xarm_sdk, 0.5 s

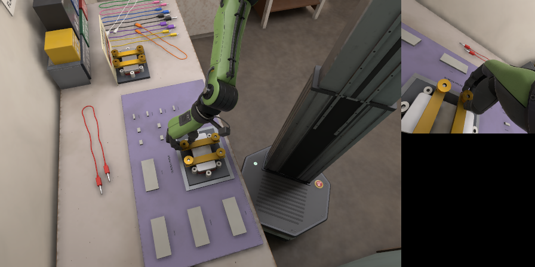R 268 -460 69, -1 2 -100, 46 -89 -2, 16, tips 7 31 124, 24 61 125, 7 62 125, -10 41 58. Base. Camera 581 -296 728, -48 -17 -86, -34 94 1
arm.set_servo_cartesian([267.6, -460.3, 69.3, -178.8, 0.0, 27.7])
arm.set_gripper_position(142)
arm.move_thumb(7.5, 30.5, 123.9)
arm.move_index(23.6, 60.7, 125.1)
arm.move_middle(6.6, 62.5, 124.6)
arm.move_ring(-9.9, 41.3, 57.5)
base.move(0.0, 0.0, 0.0)

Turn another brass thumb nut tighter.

arm.set_servo_cartesian([269.8, -461.4, 68.9, -178.9, 0.4, 2.6])
arm.set_gripper_position(3)
arm.move_thumb(25.6, 75.4, 99.9)
arm.move_index(20.5, 40.5, 116.2)
arm.move_middle(5.2, 42.1, 113.6)
arm.move_ring(-9.9, 42.5, 55.8)
